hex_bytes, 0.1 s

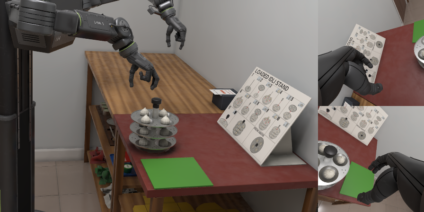R -16 429 1401, -1 100 0, 100 1 -1, 56, tips 12 5 105, 20 73 105, 6 74 105, -8 34 55, -18 33 50. L 98 353 1735, 0 100 0, -87 0 50, 25, tips 12 -13 104, 13 -65 105, 5 -37 62, -8 -34 56, -18 -33 50. Base. Camera 703, 3 33 94, 100 -9 0

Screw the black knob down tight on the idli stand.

done
